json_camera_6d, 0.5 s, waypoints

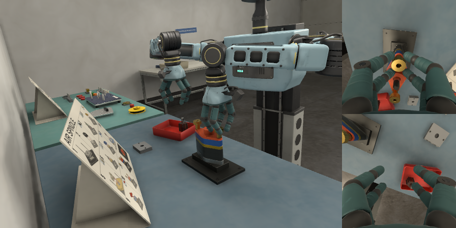R 20 -56 952, 11 95 30, -85 -7 53, 50, tips 18 -33 131, 19 33 131, -19 33 131, -19 -33 131. L 147 42 754, 11 95 30, -80 26 -55, 14, tips 18 15 131, 19 -15 131, -19 -15 131, -19 15 131. Base. Camera 1297, -11 -95 -30
{"right": {"position": [0.020, -0.056, 0.952], "rotation": [-0.521, 0.311, -0.795, -0.847, -0.073, 0.527], "gripper": 0.050, "thumb": [0.018, -0.033, 0.131], "index": [0.019, 0.033, 0.131], "middle": [-0.019, 0.033, 0.131], "ring": [-0.019, -0.033, 0.131]}, "left": {"position": [0.147, 0.042, 0.754], "rotation": [0.597, 0.180, -0.782, -0.795, 0.261, -0.547], "gripper": 0.014, "thumb": [0.018, 0.015, 0.131], "index": [0.019, -0.015, 0.131], "middle": [-0.019, -0.015, 0.131], "ring": [-0.019, 0.015, 0.131]}, "base": [0.000, 0.000, 0.000]}

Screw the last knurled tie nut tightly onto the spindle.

{"right": {"position": [0.021, -0.056, 0.952], "rotation": [-0.521, 0.311, -0.795, -0.847, -0.074, 0.527], "gripper": 0.051, "thumb": [0.019, -0.034, 0.131], "index": [0.019, 0.034, 0.131], "middle": [-0.019, 0.033, 0.131], "ring": [-0.019, -0.033, 0.131]}, "left": {"position": [0.147, 0.042, 0.754], "rotation": [0.912, -0.213, 0.351, 0.397, 0.236, -0.887], "gripper": 0.012, "thumb": [0.018, 0.013, 0.131], "index": [0.019, -0.013, 0.131], "middle": [-0.019, -0.012, 0.131], "ring": [-0.019, 0.013, 0.131]}, "base": [0.000, 0.000, 0.000]}
